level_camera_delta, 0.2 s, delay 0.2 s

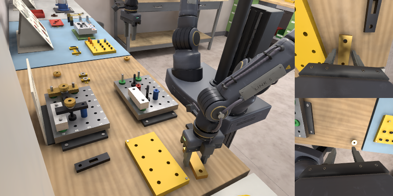R -61 368 1077, 0 100 0, -65 0 76, 51. L 193 525 425, 0 100 0, 97 0 23, 50. Base. Camera 540, 5 57 82, 100 -8 0

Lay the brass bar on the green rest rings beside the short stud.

L500499501500500500460 B500500500
